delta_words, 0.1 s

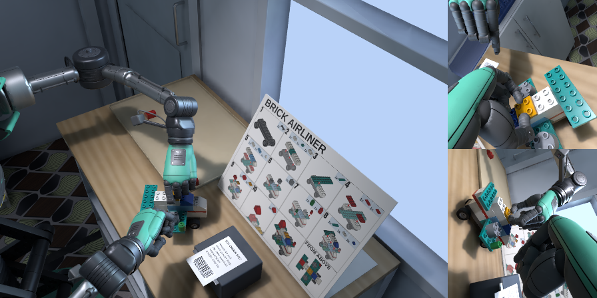R -119 755 522, 54 77 34, -8 -35 93, 0, tips 21 44 80, 17 48 124, 6 44 75, -10 40 66, -22 39 60. L -121 789 660, -3 100 -1, 1 1 100, 8, tips 17 -30 107, 19 -62 108, 6 -45 63, -10 -42 56, -22 -42 51. Base. Camera 1717, 0 69 72, 100 0 0

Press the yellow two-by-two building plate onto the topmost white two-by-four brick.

R right 1 away 23 tipaway 2 cw 1 tipleft 13t500501500i500500500m500500500r500500500l500500500 L right 1 up 7 away 2 tipaway 0 open 3t500503500i500497500m500500500r500500500l500500500 B500500500
